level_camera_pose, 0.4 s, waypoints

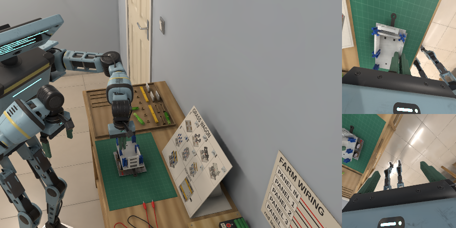R -371 890 999, 0 100 0, -42 0 -91, 110. L -168 1073 1207, 0 100 0, -95 0 -30, 5. Base. Camera 1220, 3 59 81, 100 -5 0
R407722500500600500458500409110 L458768552500600500405500470005 B500500500

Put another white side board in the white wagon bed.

L458769552500600500404500470000
